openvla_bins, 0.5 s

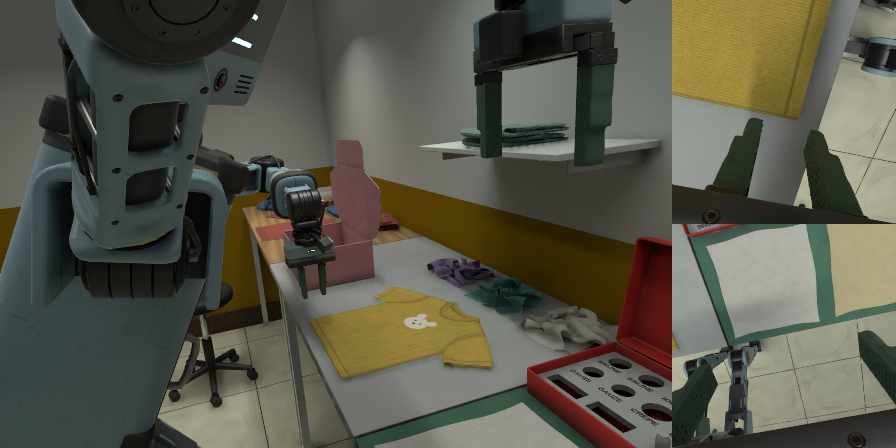R 180 -70 387, 10 97 24, 29 20 -94, 110. L -53 159 1007, 9 97 23, -95 15 -26, 34. Base. Camera 466, -10 -97 -24

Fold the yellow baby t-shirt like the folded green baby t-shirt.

129 137 119 132 128 126 255 128 128 128 128 128 128 79 128 128 128
